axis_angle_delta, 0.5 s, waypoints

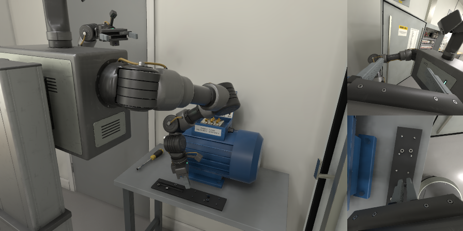R 409 -243 65, 15 -24 -96, -89 -46 -3, 9. L 370 61 673, -46 -89 -7, -88 46 -6, 110. Base. Camera -394 -632 701, 81 47 -33, 51 -86 2

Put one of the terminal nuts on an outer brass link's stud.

right position: 5.9 1.1 18.8; rotation: 0.23 -0.20 0.95 32.5; gripper: 0.7
left position: -0.1 -0.1 0.0
base: 0.0 0.0 0.0
